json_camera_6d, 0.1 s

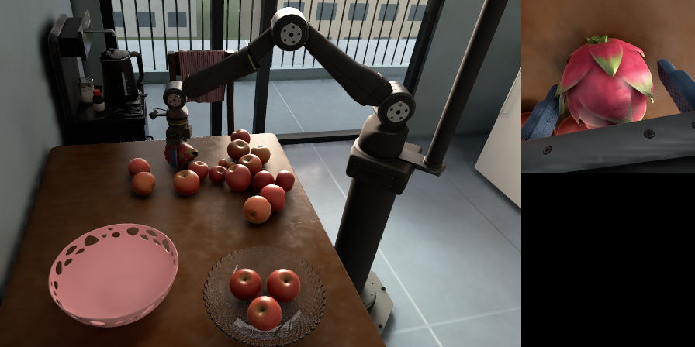R -282 -67 1392, -7 81 59, 12 -58 81, 110. Camera 1569, 7 -81 -58
{"arm": {"position": [-0.282, -0.067, 1.392], "rotation": [-0.990, -0.129, 0.051, 0.117, -0.578, 0.807], "gripper": 0.110}}

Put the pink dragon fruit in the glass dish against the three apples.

{"arm": {"position": [-0.282, -0.067, 1.392], "rotation": [-0.990, -0.129, 0.051, 0.117, -0.578, 0.807], "gripper": 0.107}}
